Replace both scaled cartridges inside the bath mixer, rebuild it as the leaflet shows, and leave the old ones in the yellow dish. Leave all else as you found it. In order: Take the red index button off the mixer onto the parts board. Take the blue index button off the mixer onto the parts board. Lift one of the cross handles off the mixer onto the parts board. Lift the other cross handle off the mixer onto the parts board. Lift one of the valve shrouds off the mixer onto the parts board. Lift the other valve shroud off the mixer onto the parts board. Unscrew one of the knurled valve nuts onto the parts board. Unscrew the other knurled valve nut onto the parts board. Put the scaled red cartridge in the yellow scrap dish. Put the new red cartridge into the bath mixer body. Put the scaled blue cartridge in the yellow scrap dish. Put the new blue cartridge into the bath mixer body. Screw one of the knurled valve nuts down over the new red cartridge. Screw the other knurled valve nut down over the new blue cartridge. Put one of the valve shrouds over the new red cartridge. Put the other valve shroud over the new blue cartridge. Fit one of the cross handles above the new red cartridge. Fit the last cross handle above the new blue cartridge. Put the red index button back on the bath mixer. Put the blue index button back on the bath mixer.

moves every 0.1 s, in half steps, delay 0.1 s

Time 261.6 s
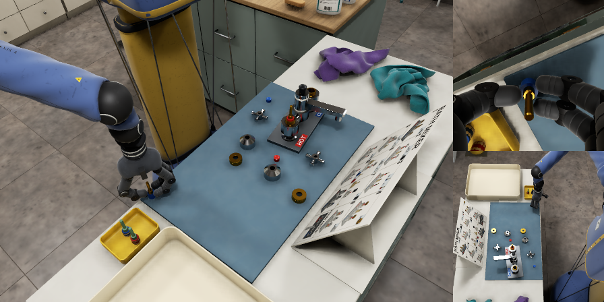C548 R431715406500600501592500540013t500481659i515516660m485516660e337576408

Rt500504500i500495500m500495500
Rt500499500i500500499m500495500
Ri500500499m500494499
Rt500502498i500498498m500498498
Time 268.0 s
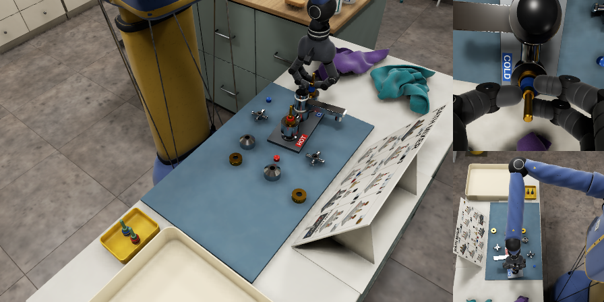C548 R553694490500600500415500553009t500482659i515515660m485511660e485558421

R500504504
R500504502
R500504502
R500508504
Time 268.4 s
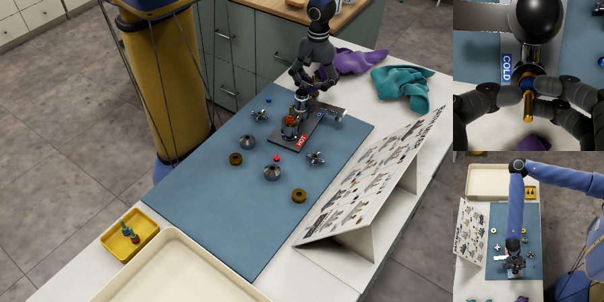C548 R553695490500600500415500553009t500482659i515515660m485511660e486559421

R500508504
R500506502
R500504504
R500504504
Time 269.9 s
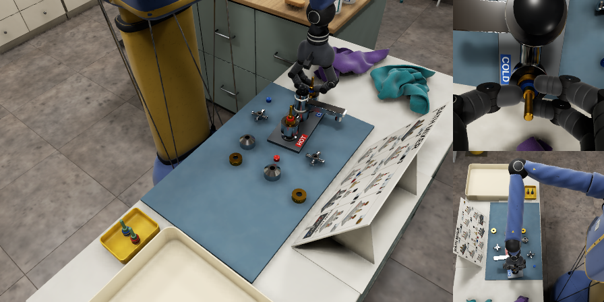C548 R553697490500600500415500553009t500482659i515515660m485511661e486561421

Rt500497500i500503500m500503500
Rt500495500i500505500m500504500
Rt500493500i500507500m500511500
Rt500496499m500509499
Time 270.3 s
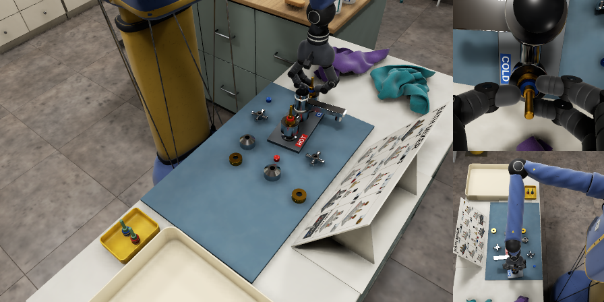C548 R553697490500600500415500553014t500479660i515518661m485514661e486561421

Ri500503499
hold
Rt500501500
R494486497498496500500t500493500i500507500m500507500
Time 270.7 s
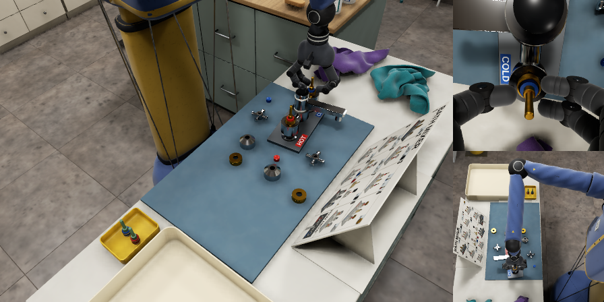C548 R553697490500600500415500553025t500475659i515523660m485522660e486561421

R483462490498490500500t500491501i500509500m500510500
R472440479500484500500
R461426470500480500500t500496500
R450422463500478502500i500502500
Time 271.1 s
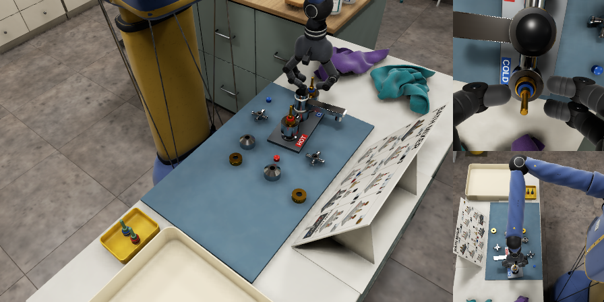C548 R550690487500600499411501546040t500468659i515530660m485531660e481555418

R446426457500476502500e427434469
R439448450500476502500
R430482442500476502500
R424510437500476502500
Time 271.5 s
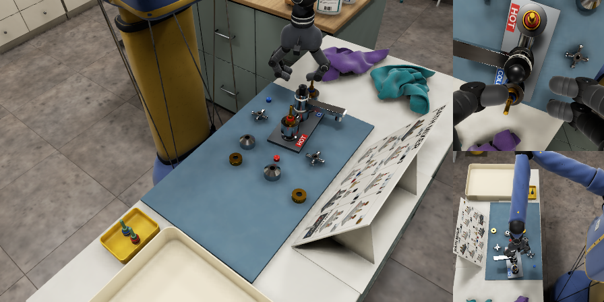C548 R538676477501600499405501530043t500466659i515532660m485532660e466542411

R422524435500476502500e412508462
R424530439500476500500e412508466
R424532443498476500500
R426536443498476500500
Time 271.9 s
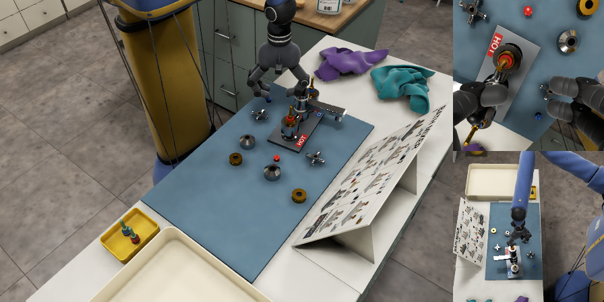C548 R521680462501600500401501512043t500466659i515532660m485532660e447543402

R428544444500476502500
R431550446498476502500
R433554446498476500500
R437550450500478500500e408560479
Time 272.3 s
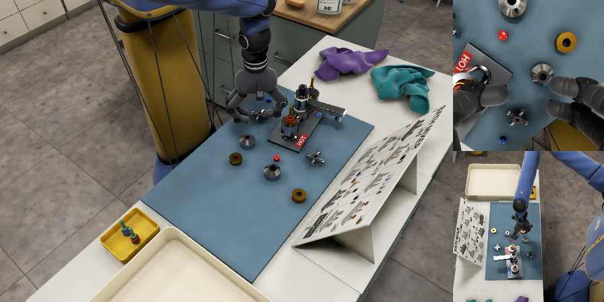C548 R506690449500600500400500493043t500466659i515532660m485532660e429549397

R442544455500482500500e414560484
R452534464498484500500
R468524475498488500500e453528494
R481514488498494500500e463526495
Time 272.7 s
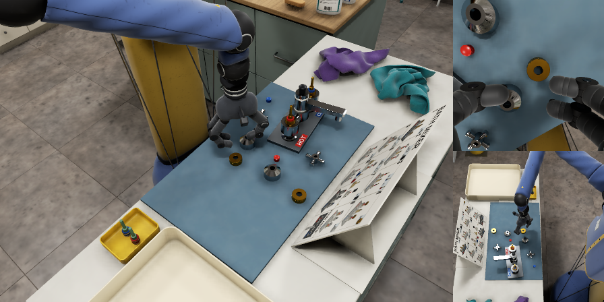C548 R494700438500600500402500478043t500466659i515532660m485532660e413558393

Re482518498
R498498500
R500498502
hold
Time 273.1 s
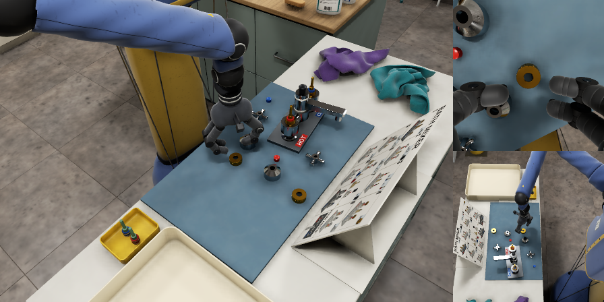C548 R491702436500600499403500475043t500466659i515532660m485532660e408562392

R500510502
R498534502
R498552502
R500556502
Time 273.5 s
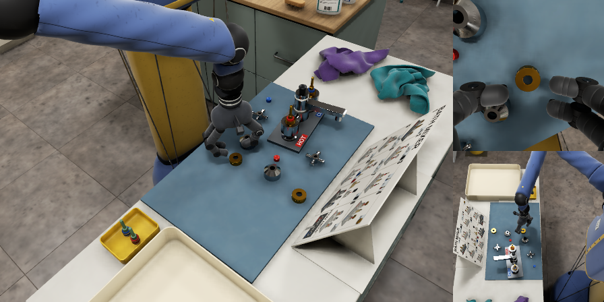C548 R491706436500600499403500476043t500466659i515532660m485532660e409564392

R500548502
R498534502500498500500
R500518502
Re502500500
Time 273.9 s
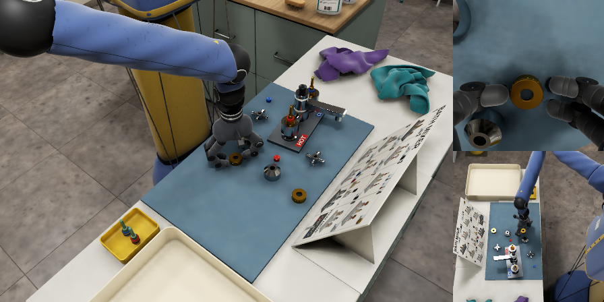C548 R491717435500600500403500475043t500466659i515532660m485532660e411572392

R500498504500502500500
hold
hold
Rt500506500i500496500m500496500
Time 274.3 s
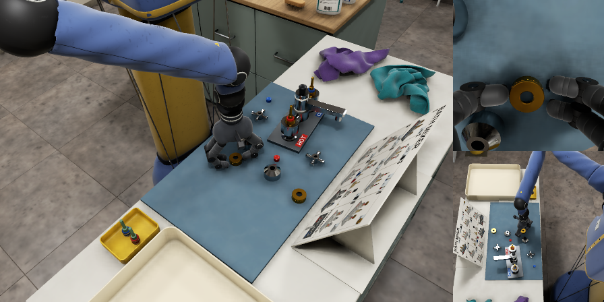C548 R491718436500600500403500476043t500466659i515532660m485532660e412572392

Rt500507500i500495500m500495500
Rt500503500
Rt500498500i500495500m500495500
Ri500495500m500495500
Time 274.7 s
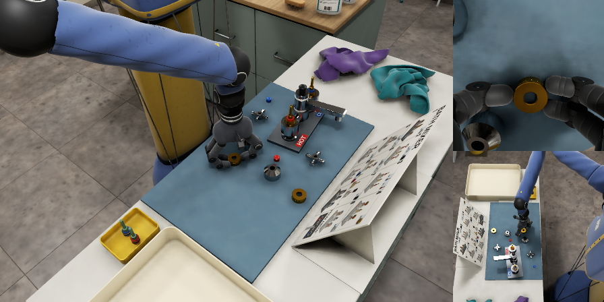C548 R491718436500600500403500476034t500471659i515527660m485528660e412572392

Ri500495500m500501500
Ri500495500m500502500
Rt500501500i500501500m500499500
Rt500504499i500499499m500497499
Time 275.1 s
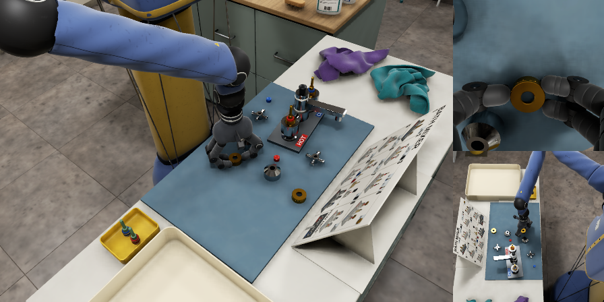C548 R491718436500600500403500476034t500468659i515523660m485527660e412572392

Rm500496499
Ri500498499
Rt500503499i500497499m500497499
hold
Rt500504498
Ri500497499m500497499
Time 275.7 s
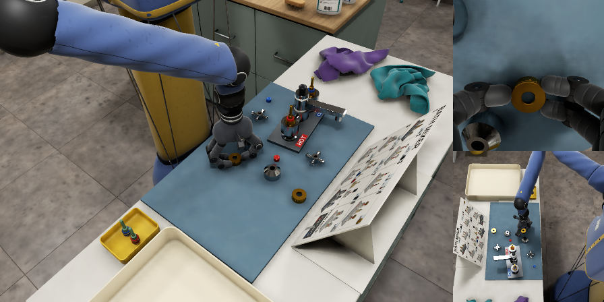C548 R491718436500600500403500476031t500470659i515523660m485525660e412572392

hold
R500498502498502500500t500504499m500496499
hold
R500498504500500500500
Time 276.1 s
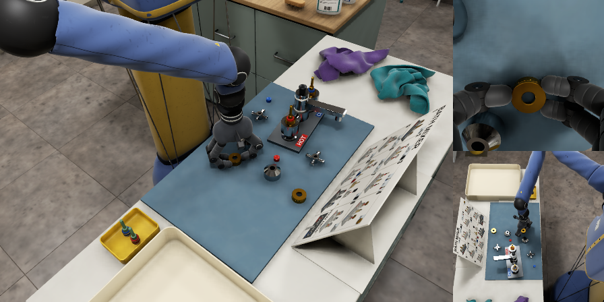C548 R491718436500600499403500477030t500471658i515523660m485524660e412572392

hold
R502494504
R513472509
R526448516
R542432524i500496499
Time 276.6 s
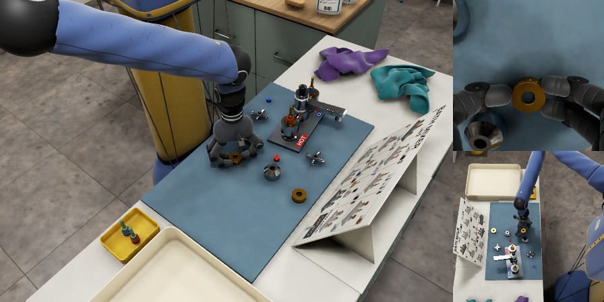C548 R492716436500600500403500476030t500471659i515523660m485524660e413571392

R557428531500500500500
R565426534
R568426536t500505498e559456510
R570426538i500496498m500495498e564454514
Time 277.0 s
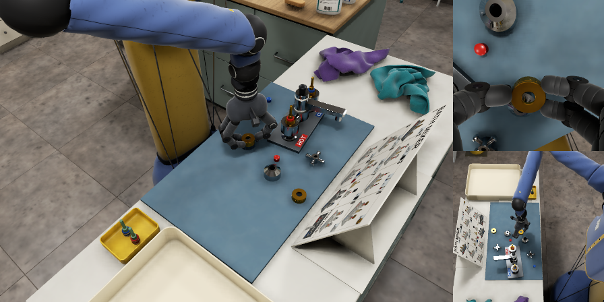C548 R503701442500600499403500476030t500471659i515523660m485524660e422563394

R570428538500498500500e562458516
R572432537e562462518
R572436537e566466522
R568444536e558468521
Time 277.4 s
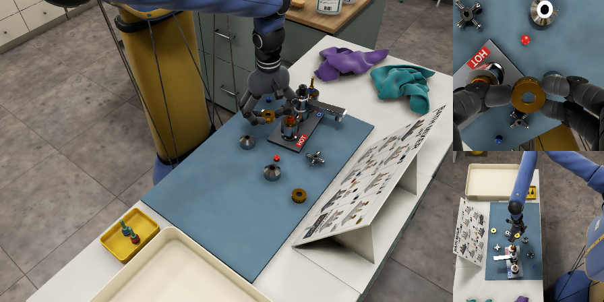C548 R518686450500600499403500475030t500471659i515523660m485524660e436552398

R559454533e548478518
R547464526
R532474519
R517486510
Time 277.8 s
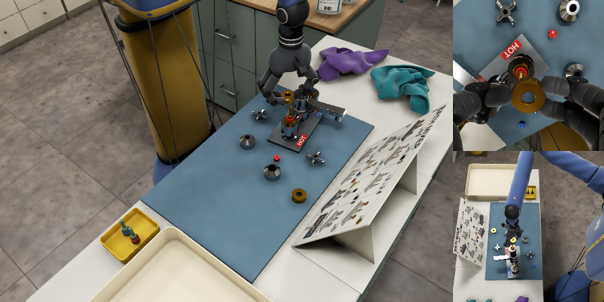C548 R531676457500600500403500475030t500471659i515523660m485524660e448546402

hold
hold
hold
hold
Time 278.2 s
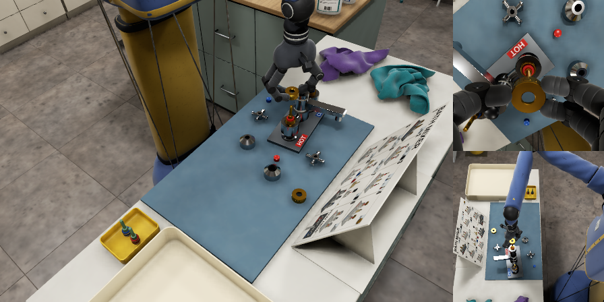C548 R533675458500600500403500475030t500471659i515523660m485524660e450546403

R500526504
R500556504
R498570502
R500566502e512546499
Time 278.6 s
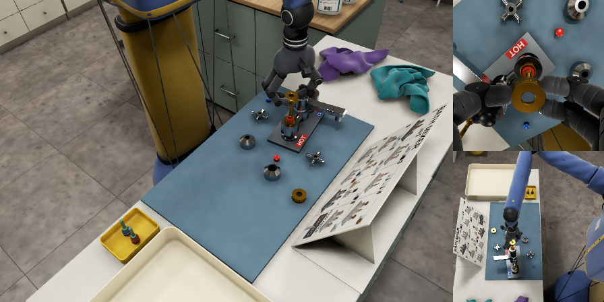C548 R533683458500600500403500475030t500471659i515523660m485524660e452553403

R500550502
R498532504
R498514504
hold
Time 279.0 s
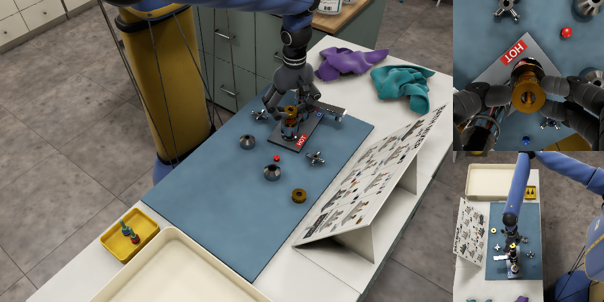C548 R533693458500600500403500475030t500471659i515523660m485524660e453558403

hold
R500498502
R500502502
R502506502
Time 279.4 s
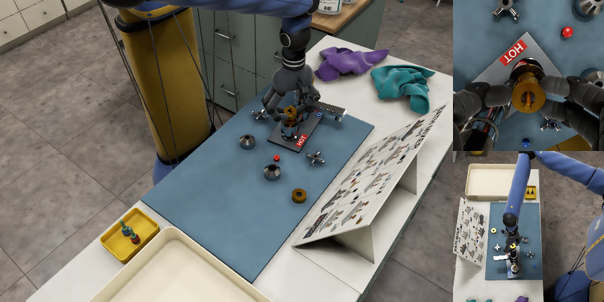C548 R533694458500600500403500475030t500471659i515523660m485524660e453558403

R502506502
R500504502
R500502502
R500502504
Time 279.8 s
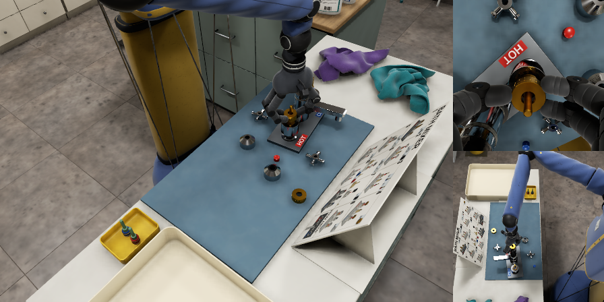C548 R533696458500600500403500475030t500471659i515523660m485524660e454560403

R500504504
R500504504
R500504502
R500504502
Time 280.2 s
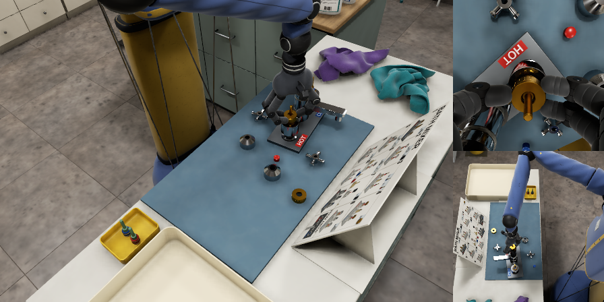C548 R533697458500600500403500475030t500471659i515523660m485524660e454561403

R498504504
R498504504
R498504504
R500496504
